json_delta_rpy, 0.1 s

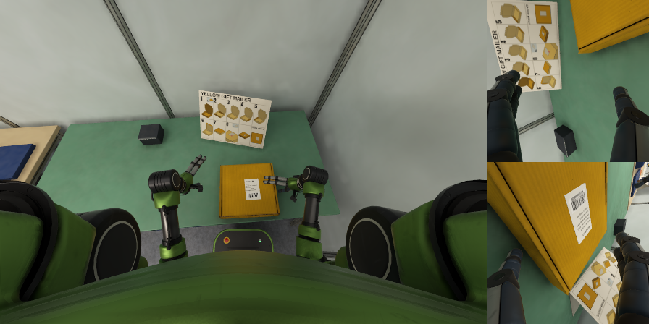R 378 -157 102, 17 77 -62, 14 60 78, 126, tips 0 -75 146, 12 74 147, -12 74 147. L 410 204 202, 73 -30 -62, -57 24 -79, 126, tips 0 75 146, 12 -74 147, -12 -74 147. Base. Head 0 62. Camera 96 0 893, 47 0 -88, 0 -100 0

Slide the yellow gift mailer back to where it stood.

{"right": {"position": {"x": 1.3, "y": 4.5, "z": -0.2}}, "left": {"position": {"x": -0.4, "y": 0.1, "z": 0.0}}}
